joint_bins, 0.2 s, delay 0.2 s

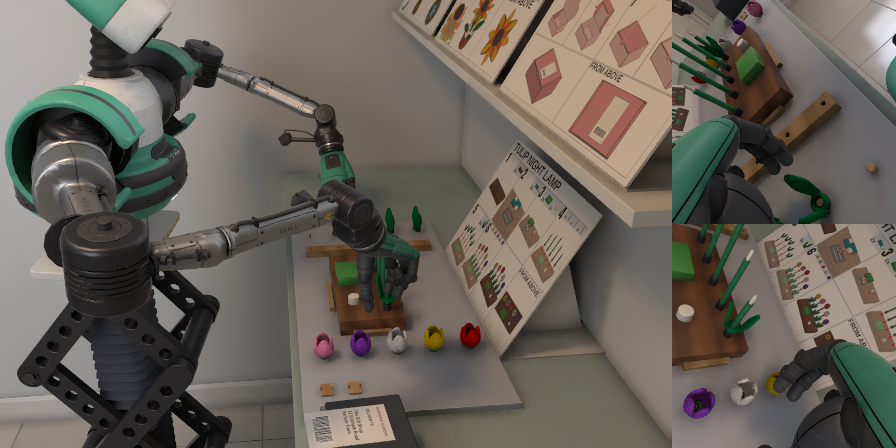R joints 75 67 -77 111 89 -52 -12, 472 -188 155, 0 0 -100, 61 79 0, 47, tips 15 16 125, 24 77 125, 6 78 126, -10 40 66, -21 39 59. L joints 83 91 -102 107 123 -53 -88, 373 346 74, 13 2 -99, -12 99 0, 54, tips 15 -12 124, 24 -81 125, 7 -81 125, -10 -40 66, -21 -39 59. Torso joints 319. Base. Camera 456 -1187 723, -5 91 -40, 100 4 -2

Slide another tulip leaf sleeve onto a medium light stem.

128 128 128 128 128 128 128 125 128 128 128 128 128 128 128 128 128 128 128 128 128 128 128 128 128 128 128 128 128 128 143 128 128 128 128 128 128 128 128 128 128 128 128 128 128 128 128 128 128 128
